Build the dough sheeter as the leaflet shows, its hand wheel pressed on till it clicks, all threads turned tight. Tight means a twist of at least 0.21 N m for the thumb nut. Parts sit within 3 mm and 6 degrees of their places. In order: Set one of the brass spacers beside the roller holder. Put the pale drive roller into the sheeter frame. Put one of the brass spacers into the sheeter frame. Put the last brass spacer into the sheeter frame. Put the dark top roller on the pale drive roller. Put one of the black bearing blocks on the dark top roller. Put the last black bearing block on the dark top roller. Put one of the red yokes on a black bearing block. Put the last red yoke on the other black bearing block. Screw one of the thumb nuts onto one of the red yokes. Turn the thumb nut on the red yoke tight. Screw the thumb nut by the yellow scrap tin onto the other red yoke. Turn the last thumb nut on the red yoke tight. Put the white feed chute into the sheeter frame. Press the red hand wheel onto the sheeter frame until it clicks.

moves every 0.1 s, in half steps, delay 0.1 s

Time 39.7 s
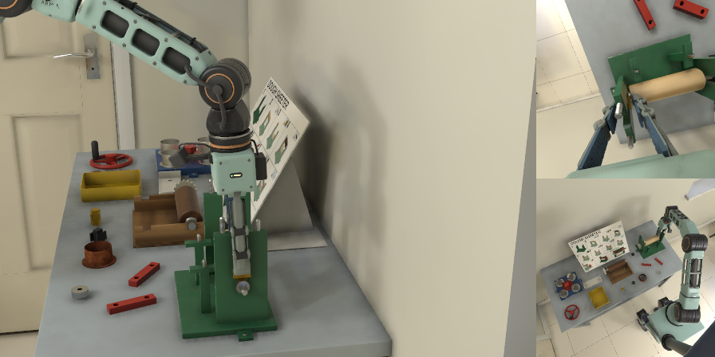C519 R486632534505600501484500599032e404526551

R500440500
R499422498
R499410498
R498404501
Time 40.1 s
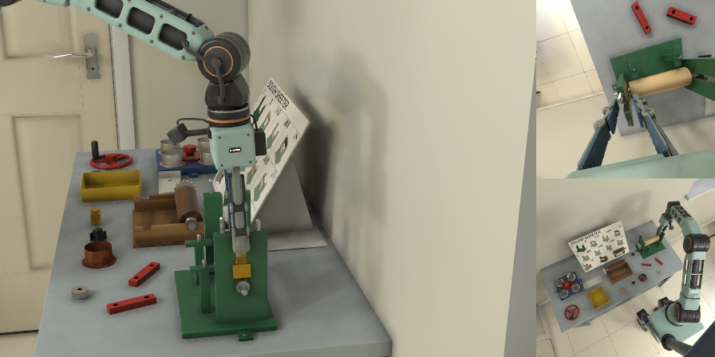C519 R486618534505600500483500599032e400521552

R490400514500496500500
R479410532502488499508
R458456558504476499500
R442504580504466499500
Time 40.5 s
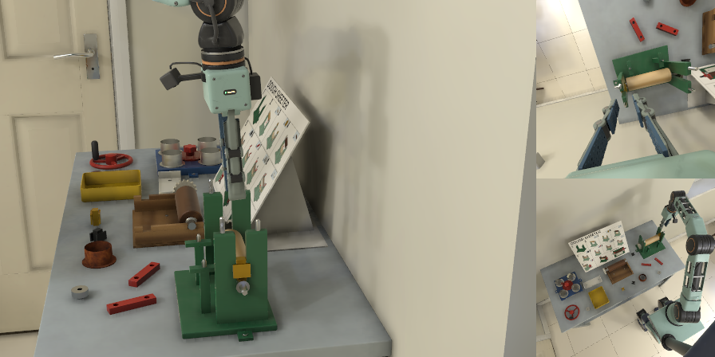C519 R483598538506600502477500597035e392511556

R433530591504462499500e444448514
R433536593506462498500
R434536588506462498500
R433538591506462498500
